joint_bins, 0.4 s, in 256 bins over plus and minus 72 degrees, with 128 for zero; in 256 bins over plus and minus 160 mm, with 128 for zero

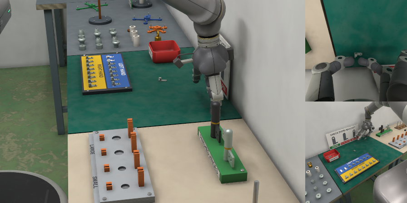R joints 28 72 15 46 -29 68 -128, 785 -266 811, 12 5 -99, -2 100 5, 9, tips 0 -17 158, 30 123 158, 0 15 160, -30 124 157. Torso joints 758. Camera 521 -1571 1446, 6 90 -43, 100 -8 -2

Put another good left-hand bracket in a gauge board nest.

128 131 129 128 129 125 128 2 128 132 128 128 128 128 128 125 128 128 128 128 128
